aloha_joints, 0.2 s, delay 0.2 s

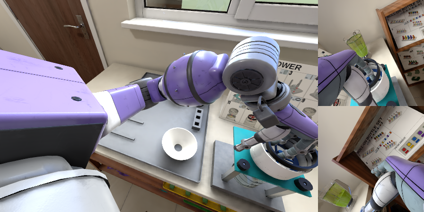R joints -38 16 4 130 67 41 43, 264 -315 94, 98 21 0, 21 -98 0, 96, tips 15 -12 123, 21 106 124, 4 106 125, -13 107 122. L joints 82 30 -44 127 62 -85 28, 428 -14 217, -4 -17 -98, -64 76 -11, 96, tips 16 26 117, 22 -59 125, 4 -110 125, -12 -58 120. Torso joints 397. Base. Head 50 46. Camera 149 61 497, 45 53 -72, 76 -65 0
[1.430, 0.531, -0.770, 2.224, 1.083, -1.484, 0.484, 1.00, 0.016, 0.026, 0.117, 0.022, -0.059, 0.125, 0.004, -0.110, 0.125, -0.012, -0.058, 0.120, -0.662, 0.278, 0.078, 2.274, 1.164, 0.719, 0.746, 1.00, 0.015, -0.012, 0.123, 0.021, 0.106, 0.124, 0.004, 0.106, 0.125, -0.013, 0.107, 0.122, 0.397, 0.000, 0.000, 0.000, 0.869, 0.809]

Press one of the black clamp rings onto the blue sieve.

[1.462, 0.520, -0.756, 2.221, 1.109, -1.509, 0.498, 1.00, 0.016, 0.027, 0.117, 0.022, -0.060, 0.125, 0.004, -0.110, 0.125, -0.012, -0.058, 0.120, -0.662, 0.278, 0.078, 2.274, 1.164, 0.718, 0.746, 1.00, 0.015, -0.012, 0.123, 0.021, 0.106, 0.124, 0.004, 0.106, 0.125, -0.013, 0.107, 0.122, 0.397, 0.000, 0.000, 0.000, 0.869, 0.809]
